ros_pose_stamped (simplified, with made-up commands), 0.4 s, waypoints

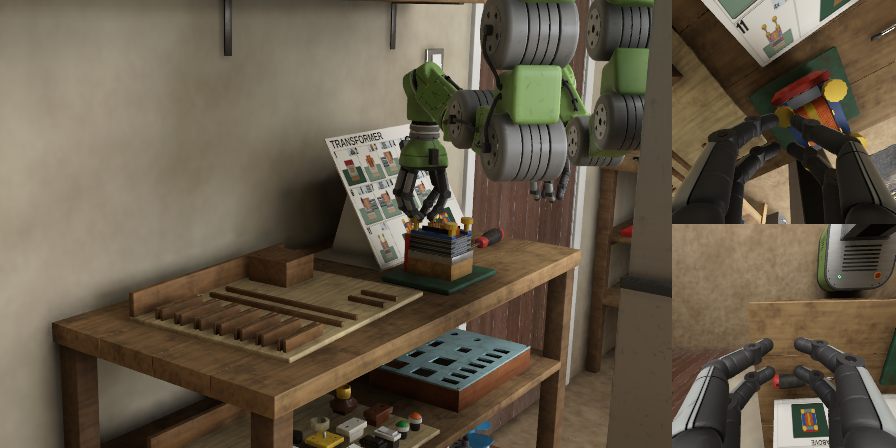R 332 -504 135, 0 0 -100, 0 100 0, 22, tips 18 -19 147, 18 19 147, -18 19 147, -18 -19 146. L 433 -116 140, 0 0 -100, -52 -85 0, 12, tips 18 14 146, 18 -14 146, -18 -11 145, -18 11 145. Base. Camera -513 1476 536, 57 -79 -22, -81 -59 2
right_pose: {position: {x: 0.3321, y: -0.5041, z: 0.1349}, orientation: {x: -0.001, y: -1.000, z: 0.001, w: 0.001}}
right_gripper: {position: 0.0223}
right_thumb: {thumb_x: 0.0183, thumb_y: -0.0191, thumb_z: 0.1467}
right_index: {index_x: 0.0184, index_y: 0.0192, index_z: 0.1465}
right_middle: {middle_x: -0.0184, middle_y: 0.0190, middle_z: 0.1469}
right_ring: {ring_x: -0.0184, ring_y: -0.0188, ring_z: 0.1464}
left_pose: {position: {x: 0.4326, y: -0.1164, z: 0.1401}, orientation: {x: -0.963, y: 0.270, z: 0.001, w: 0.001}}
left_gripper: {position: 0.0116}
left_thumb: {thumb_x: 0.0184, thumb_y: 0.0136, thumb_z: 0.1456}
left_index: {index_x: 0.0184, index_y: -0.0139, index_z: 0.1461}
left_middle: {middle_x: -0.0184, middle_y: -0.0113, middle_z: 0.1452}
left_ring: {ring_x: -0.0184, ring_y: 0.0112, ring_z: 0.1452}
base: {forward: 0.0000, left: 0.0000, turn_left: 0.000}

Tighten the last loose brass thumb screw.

right_pose: {position: {x: 0.3321, y: -0.5051, z: 0.1344}, orientation: {x: -0.001, y: -1.000, z: -0.002, w: 0.000}}
right_gripper: {position: 0.0231}
right_thumb: {thumb_x: 0.0183, thumb_y: -0.0199, thumb_z: 0.1463}
right_index: {index_x: 0.0184, index_y: 0.0194, index_z: 0.1463}
right_middle: {middle_x: -0.0184, middle_y: 0.0191, middle_z: 0.1466}
right_ring: {ring_x: -0.0184, ring_y: -0.0199, ring_z: 0.1466}
left_pose: {position: {x: 0.4387, y: -0.1103, z: 0.1385}, orientation: {x: -0.869, y: 0.495, z: 0.003, w: 0.002}}
left_gripper: {position: 0.0000}
left_thumb: {thumb_x: 0.0185, thumb_y: 0.0055, thumb_z: 0.1433}
left_index: {index_x: 0.0184, index_y: -0.0005, index_z: 0.1411}
left_middle: {middle_x: -0.0184, middle_y: -0.0009, middle_z: 0.1420}
left_ring: {ring_x: -0.0184, ring_y: 0.0008, ring_z: 0.1420}
base: {forward: 0.0000, left: -0.0003, turn_left: 0.000}
